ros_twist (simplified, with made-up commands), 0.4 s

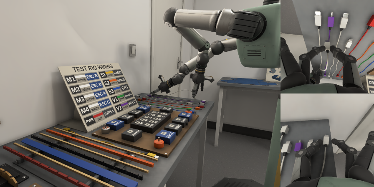R 737 144 16, 81 26 -53, 34 -94 6, 23, tips 0 -21 145, 23 102 129, 0 20 147, -23 102 129. L 394 86 56, 18 0 -98, -37 92 -7, 10, tips 0 16 146, 23 -103 129, 0 -12 144, -23 -103 129. Base. Camera -311 1091 317, 77 -60 -21, -61 -79 0

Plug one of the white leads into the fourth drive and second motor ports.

right_twist: {linear: {x: 0.000, y: 0.000, z: 0.000}, angular: {x: 0.00, y: 0.00, z: 0.00}}
right_gripper: {position: 0.015}
right_thumb: {thumb_x: 0.000, thumb_y: 0.000, thumb_z: 0.000}
right_index: {index_x: 0.000, index_y: 0.000, index_z: 0.000}
right_middle: {middle_x: 0.000, middle_y: -0.033, middle_z: -0.008}
right_ring: {ring_x: 0.000, ring_y: 0.000, ring_z: 0.000}
left_twist: {linear: {x: 0.000, y: 0.000, z: 0.000}, angular: {x: 0.00, y: 0.00, z: 0.00}}
left_gripper: {position: 0.000}
left_thumb: {thumb_x: 0.000, thumb_y: 0.000, thumb_z: 0.000}
left_index: {index_x: 0.000, index_y: 0.000, index_z: 0.000}
left_middle: {middle_x: 0.000, middle_y: 0.000, middle_z: 0.000}
left_ring: {ring_x: 0.000, ring_y: 0.000, ring_z: 0.000}
cmd_vel: {linear: {x: 0.000, y: 0.000}, angular: {z: 0.000}}
